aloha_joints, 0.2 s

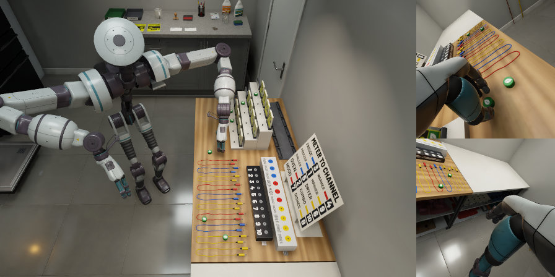R joints -4 115 22 135 64 -52 72, 578 -308 1097, 0 0 -100, 100 0 0, 119, tips 21 -14 152, 30 130 154, 6 130 155. L joints 76 88 -80 125 67 -31 8, 531 365 883, 4 -1 -100, -81 58 -4, 34, tips 22 -31 153, 30 -85 155, 6 -85 154. Torso joints 485. Base. Camera 1394 -394 2194, -54 41 -73, 59 81 1
[1.327, 1.535, -1.393, 2.178, 1.173, -0.534, 0.140, 0.29, 0.022, -0.031, 0.153, 0.030, -0.085, 0.155, 0.006, -0.085, 0.154, -0.074, 2.006, 0.377, 2.350, 1.112, -0.905, 1.260, 1.00, 0.021, -0.014, 0.152, 0.030, 0.130, 0.154, 0.006, 0.130, 0.155, 0.485, 0.000, 0.000, 0.000]

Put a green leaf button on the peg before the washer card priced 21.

[1.309, 1.526, -1.401, 2.165, 1.149, -0.512, 0.148, 0.22, 0.022, -0.035, 0.153, 0.030, -0.079, 0.155, 0.006, -0.080, 0.154, -0.072, 2.005, 0.376, 2.351, 1.112, -0.906, 1.259, 1.00, 0.021, -0.014, 0.152, 0.030, 0.130, 0.154, 0.006, 0.130, 0.155, 0.485, 0.000, 0.000, 0.000]
